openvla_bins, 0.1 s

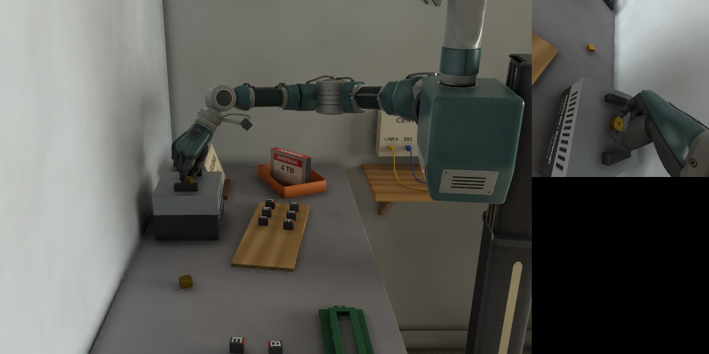R -201 1 1492, -23 85 48, -48 33 -81, 11, tips 15 30 124, 15 67 125, 7 43 68, -10 40 61, -21 40 55. Base. Camera 690, -1 -93 -37

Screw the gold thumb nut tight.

128 128 128 122 162 136 0 128 128 128 128 128 128 128 128 128 128 128 128 128 128 128 128 128 128
